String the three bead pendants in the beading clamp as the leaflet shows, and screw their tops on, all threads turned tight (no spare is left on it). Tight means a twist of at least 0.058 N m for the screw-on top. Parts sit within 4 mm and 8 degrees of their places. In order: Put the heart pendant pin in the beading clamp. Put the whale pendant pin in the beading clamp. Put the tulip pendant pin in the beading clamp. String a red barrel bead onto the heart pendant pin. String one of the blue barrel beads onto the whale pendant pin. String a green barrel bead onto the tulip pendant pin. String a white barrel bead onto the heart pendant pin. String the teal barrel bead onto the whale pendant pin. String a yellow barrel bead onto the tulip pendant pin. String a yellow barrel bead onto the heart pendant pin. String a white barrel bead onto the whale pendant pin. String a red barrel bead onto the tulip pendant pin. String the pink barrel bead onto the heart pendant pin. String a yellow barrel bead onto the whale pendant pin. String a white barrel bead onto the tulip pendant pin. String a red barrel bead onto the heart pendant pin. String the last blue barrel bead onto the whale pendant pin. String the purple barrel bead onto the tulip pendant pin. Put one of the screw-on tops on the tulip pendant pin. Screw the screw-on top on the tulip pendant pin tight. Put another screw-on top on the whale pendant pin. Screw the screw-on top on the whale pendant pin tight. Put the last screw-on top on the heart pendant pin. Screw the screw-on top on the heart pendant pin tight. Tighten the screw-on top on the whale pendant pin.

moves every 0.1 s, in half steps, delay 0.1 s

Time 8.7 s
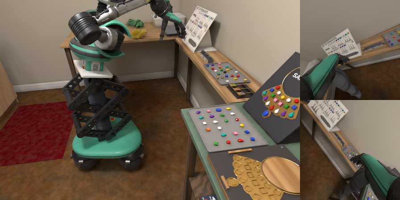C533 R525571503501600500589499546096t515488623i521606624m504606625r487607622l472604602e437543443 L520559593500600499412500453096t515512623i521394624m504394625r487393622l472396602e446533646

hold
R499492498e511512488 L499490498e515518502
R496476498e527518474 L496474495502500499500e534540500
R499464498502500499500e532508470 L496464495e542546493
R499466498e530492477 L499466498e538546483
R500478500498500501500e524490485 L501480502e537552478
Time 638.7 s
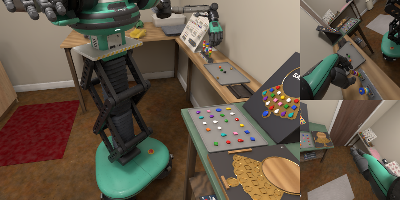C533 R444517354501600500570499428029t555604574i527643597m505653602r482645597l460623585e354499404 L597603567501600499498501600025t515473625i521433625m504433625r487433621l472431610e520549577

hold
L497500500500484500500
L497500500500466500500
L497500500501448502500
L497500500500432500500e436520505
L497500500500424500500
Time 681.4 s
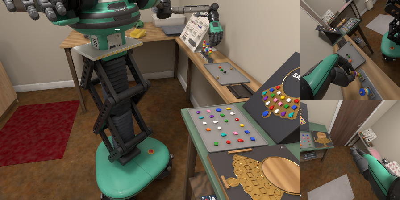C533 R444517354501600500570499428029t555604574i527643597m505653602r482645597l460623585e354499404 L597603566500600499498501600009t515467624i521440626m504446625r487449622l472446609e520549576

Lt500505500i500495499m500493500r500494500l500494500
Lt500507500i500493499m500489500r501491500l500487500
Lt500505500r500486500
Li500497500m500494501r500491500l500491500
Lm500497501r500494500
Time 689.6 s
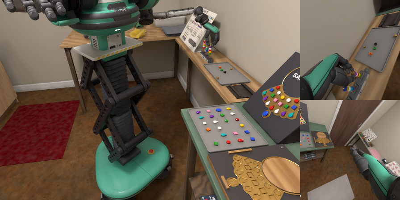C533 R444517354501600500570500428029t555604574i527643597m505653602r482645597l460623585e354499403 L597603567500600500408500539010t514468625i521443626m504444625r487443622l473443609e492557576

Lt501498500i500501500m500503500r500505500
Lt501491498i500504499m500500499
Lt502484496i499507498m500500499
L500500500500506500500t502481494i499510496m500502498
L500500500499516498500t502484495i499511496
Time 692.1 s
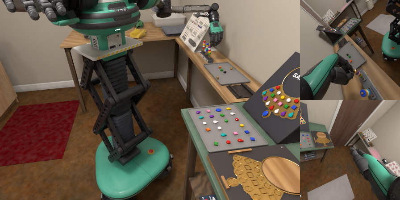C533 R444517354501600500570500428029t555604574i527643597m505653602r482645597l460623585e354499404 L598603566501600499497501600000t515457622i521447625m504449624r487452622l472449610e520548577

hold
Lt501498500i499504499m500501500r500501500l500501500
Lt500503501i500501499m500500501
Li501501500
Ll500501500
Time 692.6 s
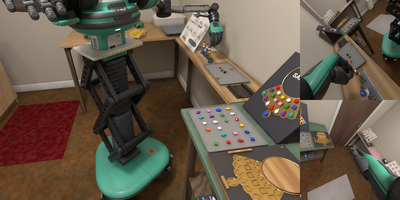C533 R444517354501600500570500428029t555604574i527643597m505653602r482645597l460623585e354499404 L598603566501600499497501600000t515458623i521447625m504449625r487453622l472450610e520548577

L500500500t501501501i500501500m500499500r500498500l500499500
L503500500t501507501i500494500m500492500r500490501l499491501
Lt500512501i500488500m500486500r500485501l499484501
Lt500513500i500487500m500486500r500484500l500482500
Lt500510500l501489499
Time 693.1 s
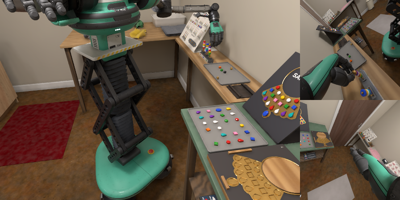C533 R444517354501600500570499428029t555604574i527643597m505653602r482645597l460623585e354499404 L598603566501600499497501600017t515469624i521437625m504437625r487439622l471436610e520548577

Lt500504500m500496500r500493499l501495499
Ll501498499
hold
Ll500499500
L498498501500492500500
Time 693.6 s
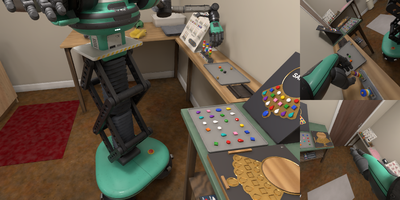C533 R444517354501600500570500428029t555604574i527643597m505653602r482645597l460623585e354499404 L598603566501600499497501600025t515473624i521433625m504433625r487432621l473431609e520548577

L494498505500480500500
L494500505500464500500
L494500502500448500500
L497500500500438500500
L497498500500436500500
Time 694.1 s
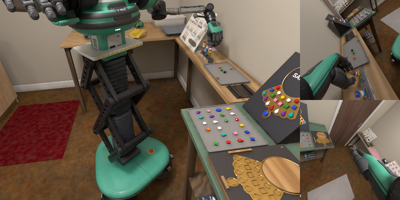C533 R444517354501600500570499428029t555604574i527643597m505653602r482645597l460623585e354499404 L597603567500600499460501592025t515473624i521433625m504433625r487432621l472430609e509552578

L499500498500436500500e439514500
L500500500499434498500
L500500500499444498500
L499500498500462500500l500501500
L499500498500478500500t500496500i500504500m500505500r500505500l500505500
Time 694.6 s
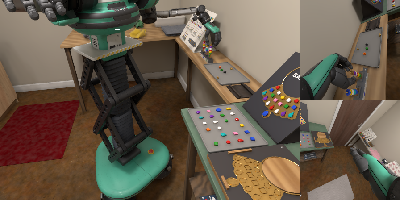C533 R444517354501600500570499428029t555604574i527643597m505653602r482645597l460623585e354499404 L597603567501600499419501559025t515473624i521433625m504433625r487432621l472431609e496555577

L500500500500490500500
Lt500496500i500505500m500505500r500505500l500505500
Lt500497500i500505500m500505500r500505500l500506500
L500500500500500500500t500497500i500505500m500505500r500505500l500506500
Lt500497500i500505500m500505500r500505500l500506500
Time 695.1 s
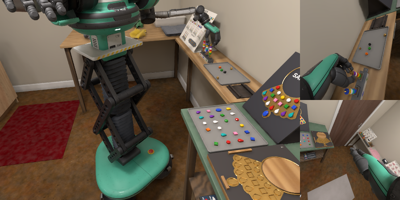C533 R444517354501600500570499428029t555604574i527643597m505653602r482645597l460623585e354499404 L597603567501600499417501555012t515468624i521440625m504441625r487440621l472439609e495556577

Lt500496500i500505500m500505500r500505500l500506500
Lt500501500i500501500m500505500r500505500l500506500
Lm500505500r500505500
Lt500495499i500504499m500500499r500505500l501503500
Lt501487497i499507498m500500499
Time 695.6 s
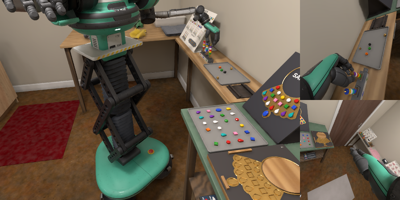C533 R444517354501600500570499428029t555604574i527643597m505653602r482645597l460623585e354499404 L597603567501600499417501555008t515468624i521442626m504448625r487448622l472447609e495556577

Lt502483495i499510497m500501498
Lt501489497i499509497
Lt502489497i500511496m501503499r500502500l500501500
Lt502490497
L500500500500504500500
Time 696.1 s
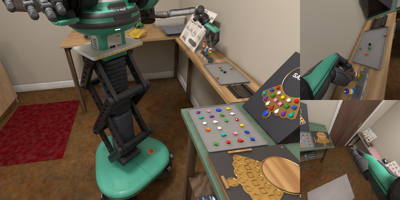C533 R444517354501600500570499428029t555604574i527643597m505653602r482645597l460623585e354499404 L597603567501600499417501555005t515465624i522443626m504447625r487451622l473448610e495556577

L498500501500510500500
L498500501500520500500
L500500500501530502500
L502500499500536500500
L502500499500538500500
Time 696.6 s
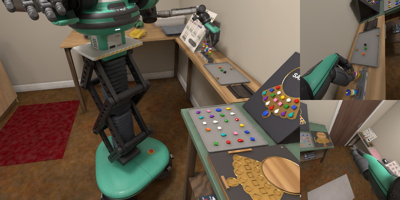C533 R444517354501600500570499428029t555604574i527643597m505653602r482645597l460623585e354499404 L597603567501600499430501572005t516465624i522443626m505448624r487451622l473449610e499555578

L500500500500538500500
L500500500500536500500
L500500500500536500500
L500500500500536500500
L502500499500536500500
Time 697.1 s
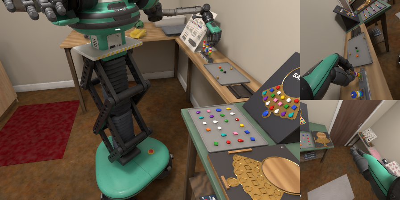C533 R444517354501600500570499428029t555604574i527643597m505653602r482645597l460623585e354499404 L597603566501600499459501591004t517465624i522443626m505448624r487451622l473449610e508552578

L502498499501536502500
L500498500501538502500t498489496m499500500e537480503
L500500500500538500500
L500500500500532500500
L500498500500522500500
